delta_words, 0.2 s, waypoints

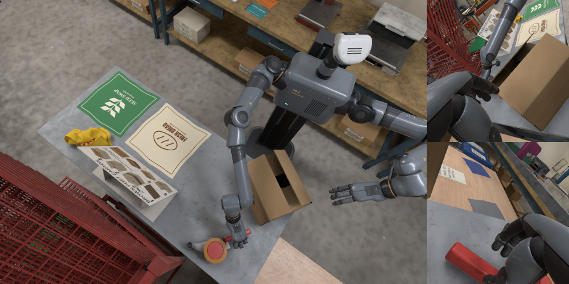R 197 1226 92, 4 99 -10, 32 -11 -94, 38, tips 17 20 123, 26 74 125, 6 74 124, -15 75 121. L 580 928 221, 0 100 1, 100 0 6, 96, tips 17 13 122, 29 -106 123, 6 -107 125, -18 -107 121. Base. Camera 1299, 6 91 42, 100 -7 0

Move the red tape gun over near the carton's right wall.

R left 1 down 18 open 2t500498500i500501500m500501500r500500500 L right 0t500499500i500499500m500500500r500500500 B500500500
